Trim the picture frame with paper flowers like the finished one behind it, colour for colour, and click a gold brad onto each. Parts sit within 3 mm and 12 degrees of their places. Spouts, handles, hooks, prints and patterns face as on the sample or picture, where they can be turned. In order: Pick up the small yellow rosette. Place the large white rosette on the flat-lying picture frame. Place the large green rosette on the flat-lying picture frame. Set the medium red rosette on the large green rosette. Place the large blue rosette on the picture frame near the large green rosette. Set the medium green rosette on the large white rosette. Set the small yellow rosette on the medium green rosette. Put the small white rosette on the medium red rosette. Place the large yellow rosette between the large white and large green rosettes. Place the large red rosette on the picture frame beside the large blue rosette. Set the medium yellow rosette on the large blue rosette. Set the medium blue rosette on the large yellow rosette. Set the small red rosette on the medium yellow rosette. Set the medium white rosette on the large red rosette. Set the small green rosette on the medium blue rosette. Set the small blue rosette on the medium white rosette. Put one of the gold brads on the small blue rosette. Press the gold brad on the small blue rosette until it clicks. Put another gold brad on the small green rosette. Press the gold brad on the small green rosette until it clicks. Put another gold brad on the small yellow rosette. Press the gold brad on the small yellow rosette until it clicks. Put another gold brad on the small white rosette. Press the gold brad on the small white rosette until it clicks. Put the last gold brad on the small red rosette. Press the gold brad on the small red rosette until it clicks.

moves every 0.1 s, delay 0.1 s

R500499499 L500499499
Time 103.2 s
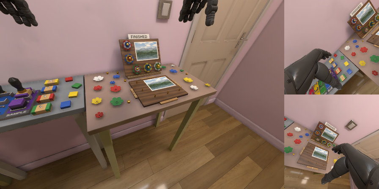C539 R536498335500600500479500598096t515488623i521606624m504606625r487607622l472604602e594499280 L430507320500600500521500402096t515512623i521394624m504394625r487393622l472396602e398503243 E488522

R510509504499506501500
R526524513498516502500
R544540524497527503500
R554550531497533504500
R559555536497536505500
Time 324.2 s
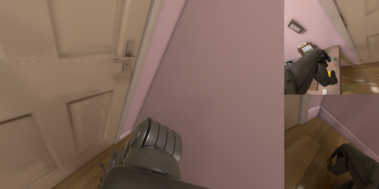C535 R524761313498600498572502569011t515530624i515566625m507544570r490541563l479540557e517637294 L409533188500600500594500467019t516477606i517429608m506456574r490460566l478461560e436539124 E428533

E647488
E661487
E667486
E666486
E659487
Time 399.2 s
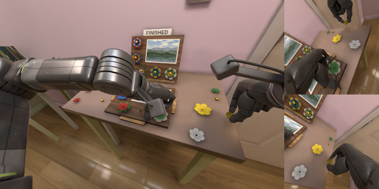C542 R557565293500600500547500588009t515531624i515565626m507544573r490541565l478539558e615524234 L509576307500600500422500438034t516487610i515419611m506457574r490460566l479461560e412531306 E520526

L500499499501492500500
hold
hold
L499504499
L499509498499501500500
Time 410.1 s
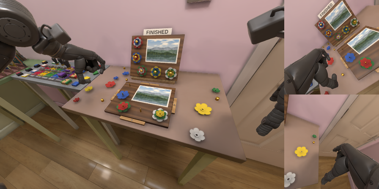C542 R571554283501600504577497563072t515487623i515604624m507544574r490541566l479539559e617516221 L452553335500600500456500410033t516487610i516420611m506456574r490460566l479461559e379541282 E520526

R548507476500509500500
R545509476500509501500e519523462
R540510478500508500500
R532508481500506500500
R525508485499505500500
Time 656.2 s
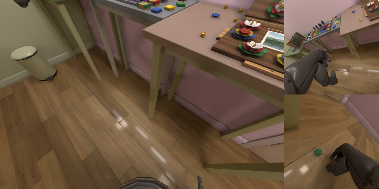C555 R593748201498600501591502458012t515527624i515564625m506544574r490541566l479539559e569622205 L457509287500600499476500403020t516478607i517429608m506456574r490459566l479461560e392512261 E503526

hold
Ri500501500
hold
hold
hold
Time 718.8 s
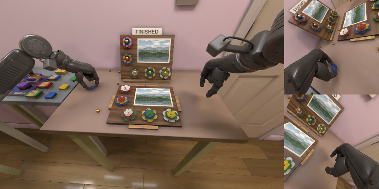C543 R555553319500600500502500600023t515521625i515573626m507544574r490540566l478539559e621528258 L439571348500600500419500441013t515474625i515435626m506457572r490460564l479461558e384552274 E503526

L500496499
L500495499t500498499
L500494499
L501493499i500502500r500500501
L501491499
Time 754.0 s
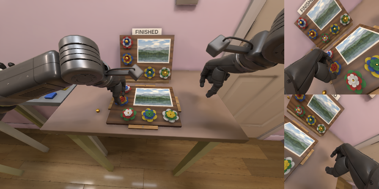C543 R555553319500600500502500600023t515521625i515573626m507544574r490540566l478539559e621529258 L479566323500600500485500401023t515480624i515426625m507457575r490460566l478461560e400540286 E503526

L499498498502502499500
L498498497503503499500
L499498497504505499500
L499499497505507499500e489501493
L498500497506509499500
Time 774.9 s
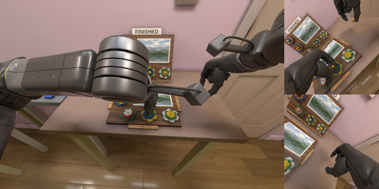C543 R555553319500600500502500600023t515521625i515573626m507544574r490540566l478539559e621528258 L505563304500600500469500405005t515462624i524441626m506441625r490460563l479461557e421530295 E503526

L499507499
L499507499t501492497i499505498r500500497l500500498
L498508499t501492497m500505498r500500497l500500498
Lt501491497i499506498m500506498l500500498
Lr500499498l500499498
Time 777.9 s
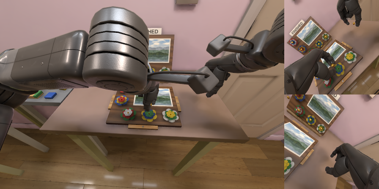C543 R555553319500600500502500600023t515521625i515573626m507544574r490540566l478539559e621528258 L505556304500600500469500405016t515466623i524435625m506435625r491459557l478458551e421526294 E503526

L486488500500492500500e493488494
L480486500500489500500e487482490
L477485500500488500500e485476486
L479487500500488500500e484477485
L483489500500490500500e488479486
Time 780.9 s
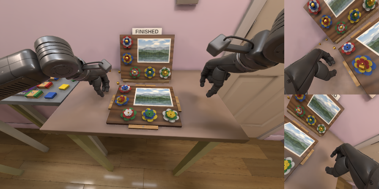C543 R555553319500600500502500600023t515521625i515573626m507544574r490540566l478539559e621528258 L457570334500600500490500400018t515470624i524437625m506436625r490460566l479460558e385537274 E503526

L501503499
L500503499
L500502499
L500501499
L500501500
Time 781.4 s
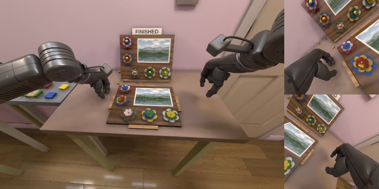C543 R555553319500600500502500600023t515521625i515573626m507544574r490540566l478539559e621528258 L457571334500600500490500400018t515470624i524437625m506436625r490460566l478460560e385538274 E503526

Lt500504500i500496500m500497500
Lt501505500i500495500
hold
L500500499t501508500i500493500m500496500
L500499499t501509500i500493500
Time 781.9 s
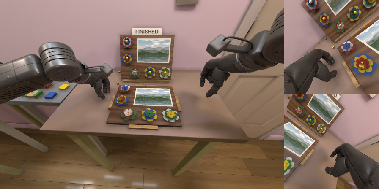C543 R555553319500600500502500600023t515521625i515573626m507544574r490540566l478539559e621529258 L457571335500600500490500400026t515473624i524433625m506433625r490460566l478460560e385538274 E503526

Li500493500
Lt500505501
Lt499499500
L500498499t500493500i500502500m500502500r500500499l500500499
Lt500488498i500506500m500504499r500500497l500500497e501496500
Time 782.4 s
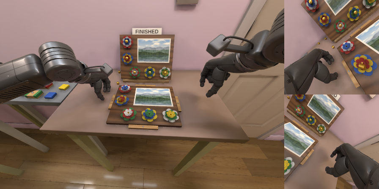C543 R555553319500600500502500600023t515521625i515573626m507544574r490540566l478539559e621528258 L457571335500600500490500400035t515479624i524426625m506431625r490460566l478460559e385538274 E503526

Lt501487498i499507500m500505499l501500497
Lt500491498i499505499r500500497
Lt499507501i500498500m500496501r500500502l500500502
Ll500500502
Li501497501
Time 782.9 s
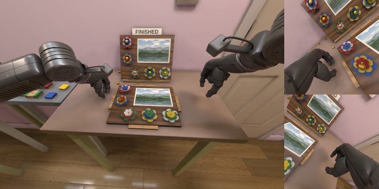C543 R555553319500600500502500600023t515521625i515573626m507544574r490540566l478539559e621529258 L457571335500600500490500400028t515474623i523430625m506431625r491460565l479461558e385537274 E503526

Lt500503501l500500501
hold
L501498499
hold
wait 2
L500496499
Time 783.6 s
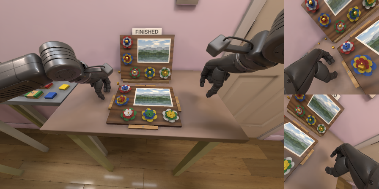C543 R555553319500600500502500600023t515521625i515573626m507544574r490540566l478539559e621528258 L457571335500600500490500400032t515477624i524430625m506430625r490460566l479461559e385537274 E503526

L500493499
L501491498501501500500
L502491497502502501500
L504489495503504503500
L506486494504507504500
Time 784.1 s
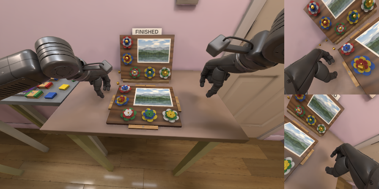C543 R555553319500600500502500600023t515521625i515573626m507544574r490540566l478539559e621528258 L458567334498600502487502401032t515477624i524430625m506430625r490460566l479461559e386536274 E503526

L509484492506509506500
L510483491508511507500
L512485489509513508500
L512488489509514509500
L513491489509514509500
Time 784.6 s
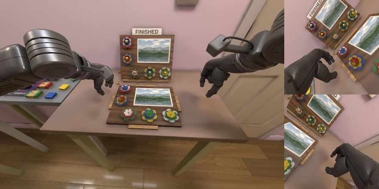C543 R555553319500600500502500600023t515521625i515573626m507544574r490540566l478539559e621528258 L463560330487598517467512406032t515477624i524430625m506430625r490460566l479461559e387532275 E503526

L513492489509514509500
L512494488509514508500
L512496488509514508500e500496499
L511497489509514508500e500497499
L512498489509514509500e501498501
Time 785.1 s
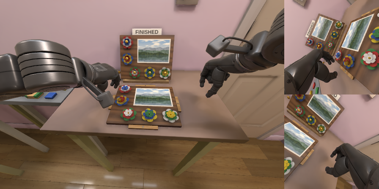C543 R555553319500600500502500600023t515521625i515573626m507544574r490540566l478539559e621528258 L469557326479590537442520421032t515477624i524430625m506430625r490460566l479461559e388530275 E503526

L512500489509514509500e500499501
L512500489509514508500
L511500489508513508500
L510500489508512507500
L508501491507511506500
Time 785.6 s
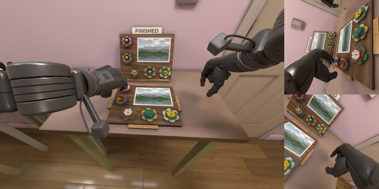C543 R555553319500600500502500600023t515521625i515573626m507544574r490540566l478539559e621528257 L475557321478580556422520440032t515477624i524430625m506430625r490460566l479461559e389529275 E503526

L506501493505509505500
L504500495504506504500
L502500497
L501500498501501501500
hold
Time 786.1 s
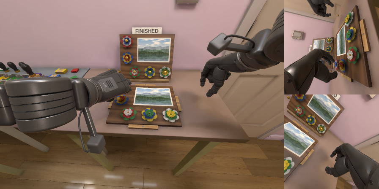C543 R555553319500600500502500600023t515521625i515573626m507544574r490540566l478539559e621528258 L477557319479575563416519449032t515477624i524430625m506430625r490460566l479461559e389530275 E503526

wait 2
Lt500501500i500498500
Lt500508501i499490502m499508496
Lt500521502i497479502m499522478
Lt501526501i494475500m500526459
Lt500525498i494479498m499517460
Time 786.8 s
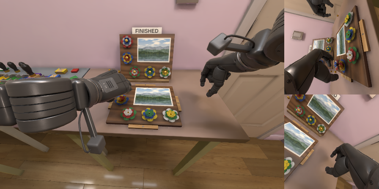C543 R555553319500600500502500600023t515521625i515573626m507544574r490540566l478539559e621528258 L477557319478575563416518449050t515496626i521409628m505452602r490460566l479461559e389530275 E503526

Lt500517497i495486497m500503475
Li497492497m501501491
Lm501499495
Li499498499m501500497
hold
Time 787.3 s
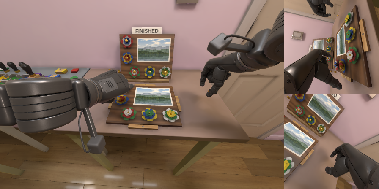C543 R555553319500600500502500600023t515521625i515573626m507544574r490540566l478539559e621528258 L477557319478575563416518449072t515512623i516394624m506456575r490460566l479461559e389530275 E503526

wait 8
Lt500495501i500504501
L500500499t500488502i499513502
Lt500483501i500518501
L500501499t500486501i500515501
L500501499t500489500i500512500
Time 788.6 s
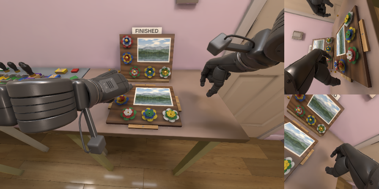C543 R555553319500600500502500600023t515521625i515573626m507544574r490540566l478539559e621528258 L477558319478575563416518449047t515496625i515412625m506456574r490460566l479461559e389530276 E503526

L500501499t500488500i500512500
L500501499t500487500i500512500
L500501499t500489500i500512500
L500501499t500491500i500512500
L500501499t500491500i500505500
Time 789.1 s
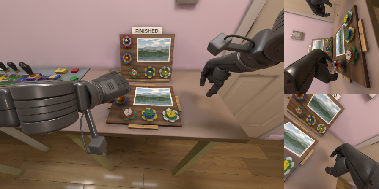C543 R555553319500600500502500600023t515521625i515573626m507544574r490540566l478539559e621528258 L478559319478575563416518449021t515480625i515430626m506456574r490460566l479461559e389530276 E503526

L500501499t500498500
L499501499t500496499i500506499m500500498r500499499l500500499
L499501499t500498500i500503500m499500500r499500500l500500501
Lt500497499m499500500l501500500
L500501499t500494499i500504499m500500498r500500498l501500499
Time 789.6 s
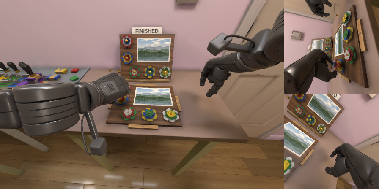C543 R555553319500600500502500600023t515521625i515573626m507544574r490540566l478539559e621528258 L477560319478575563416518449013t515474624i516435625m506457574r490460566l479461559e389531276 E503526

Lt500499500i500501500m500500501r500500501l500501500
L500501499t500496500i500504499m500500499r500500499l500500499
L500501499t500501501i500497501m500500502r500500501l500500501
hold
L499501499
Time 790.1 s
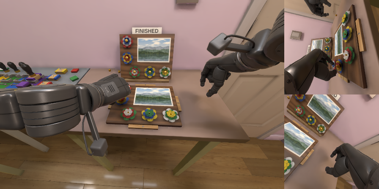C543 R555553319500600500502500600023t515521625i515573626m507544574r490540566l478539559e621528258 L478561319478575563416518449010t515471625i516435626m506457574r490460565l479461559e389532276 E503526

hold
L500501499
L500501499
L500501499
L500501499
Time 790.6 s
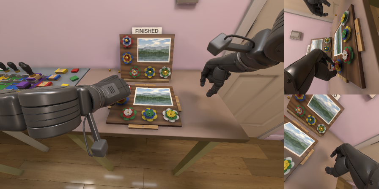C543 R555553319500600500502500600023t515521625i515573626m507544574r490540566l478539559e621528258 L478562319478575563416518449011t515471625i516435626m506457574r490460566l479461559e389532276 E503526

L500501499
L499502499
L499503499
L500503499
L500503499
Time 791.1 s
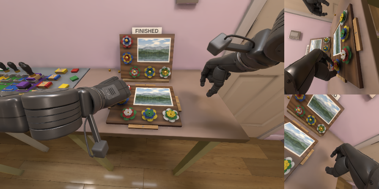C543 R555553319500600500502500600023t515521625i515573626m507544574r490540566l478539559e621528258 L477563319478575563416518449011t515471625i516435626m506457574r490460566l479461559e388533276 E503526

L500502499
L500501499
L500500499
hold
Lt500496500i500504500
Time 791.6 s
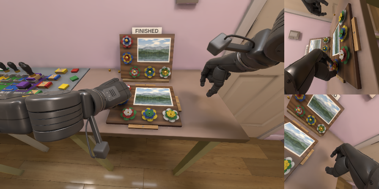C543 R555553319500600500502500600023t515521625i515573626m507544574r490540566l478539559e621528258 L478564319478575563416518449011t515471625i516435626m506457574r490460566l479461559e389534277 E503526

Lt500494500i500506500
Lt500494500i500507500
Lt500494500i501507500
Lt500495500i501507500
Lt500498499i500504499
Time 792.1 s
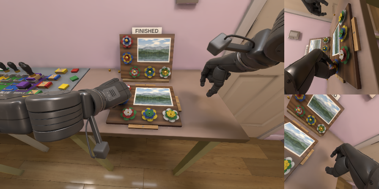C543 R555553319500600500502500600023t515521625i515573626m507544574r490540566l478539559e621528258 L478564319478575563416518449001t515465625i516442627m506457574r490460566l479461559e389534277 E503526

Lt501495498i501507497m500500498r500500499l500500499
Lt501494498m500500497r500500497l500500497
Lt501491498i501507498m500500497
Lm500500497r500500497l501499497
hold
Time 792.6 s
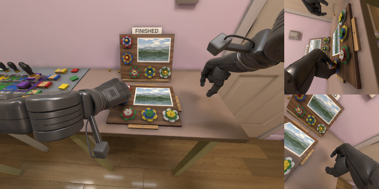C543 R555553319500600500502500600023t515521625i515573626m507544574r490540566l478539559e621528258 L478564319478575563416518449000t515464625i516443626m506457571r490460563l479460556e389534277 E503526

Lt500493498i501508498m500500497r500499498l500499498
hold
hold
Lt501494498i501507498m500500499r500499499
Li501506498
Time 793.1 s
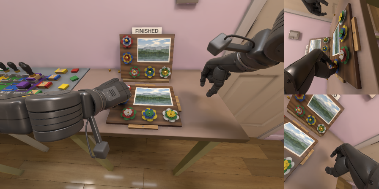C543 R555553319500600500502500600023t515521625i515573626m507544574r490540566l478539559e621528258 L478564319478575563416518449000t515464625i516444626m506456568r490459561l478459554e389534277 E503526

hold
hold
hold
hold
hold
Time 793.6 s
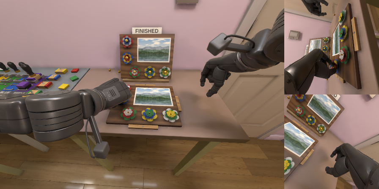C543 R555553319500600500502500600023t515521625i515573626m507544574r490540566l478539559e621528258 L478564319478575563416518449000t515464625i516444626m506456568r490459560l478459554e389534277 E503526

hold
hold
hold
hold
L499498499
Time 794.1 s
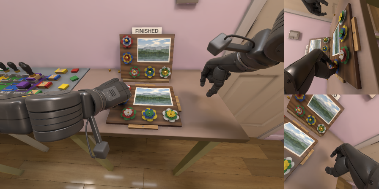C543 R555553319500600500502500600023t515521625i515573626m507544574r490540566l478539559e621528258 L478564319478575563416518449000t515464625i516444626m506456568r490459560l478459554e389534277 E503526

L499496499
L500494499
L500491499
L500489499
L500488499
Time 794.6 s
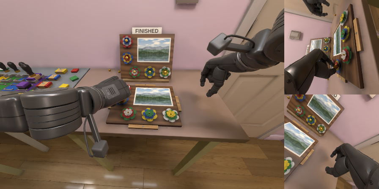C543 R555553319500600500502500600023t515521625i515573626m507544574r490540566l478539559e621528258 L478561319479575563416519449000t515464625i516444626m506456568r490459560l478459554e389532276 E503526

L500488499e500492498
L499490499e499492497
L499493499
L500497499
hold
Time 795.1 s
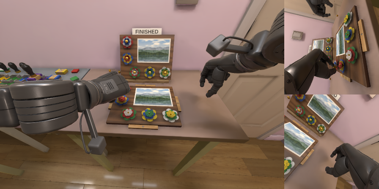C543 R555553319500600500502500600023t515521625i515573626m507544574r490540566l478539559e621529258 L477558319478575563416518449000t515464625i516444626m506456568r490459560l478459554e389530276 E503526

hold
hold
L499499500499500499500
L498499501498500498500
L496498502496499496500
L494498503494499494500
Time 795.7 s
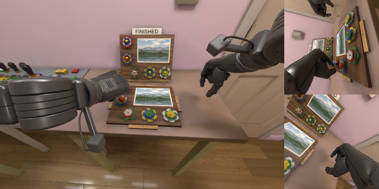C543 R555553319500600500502500600023t515521625i515573626m507544574r490540566l478539559e621528258 L477558320480577560417519448000t515464625i516444626m506456568r490459560l478459554e388530275 E503526

L492497504491498492500
L491497505489498491500
L490497507488497489500
L490498508487497489500
L489498508486497488500
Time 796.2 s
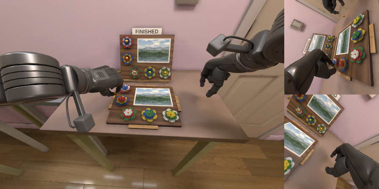C543 R555553319500600500502500600023t515521625i515573626m507544574r490540566l478539559e621528258 L473558323492590543423522441000t515464625i516444626m506456568r490459560l478459554e382533270 E503526

L489498508486497488500
L489498508486497488500
L489498508487497488500
L489500507487497489500
L489500507487496489500
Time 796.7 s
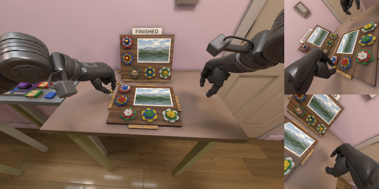C543 R555553319500600500502500600023t515521625i515573626m507544574r490540566l478539559e621528258 L468558326511597520431522431000t515464625i516444626m506456568r490459560l478459554e378537266 E503526

L489500508486497489500
L489501508486497488500
L489502508486497488500e497506497
L489502507487497489500e497503496
L489503507487497489500e498506498
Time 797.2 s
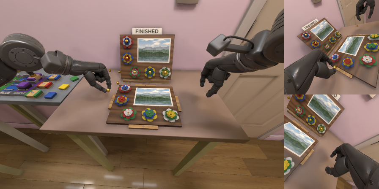C543 R555553319500600500502500600023t515521625i515573626m507544574r490540566l478539559e621528258 L463559330530595497439517423000t515464625i516444626m506456568r490459560l478459554e377540264 E503526

L489504507487497489500
L489507508486496488500
L489507508486496488500
L490509506487497489500
L491510505489498490500
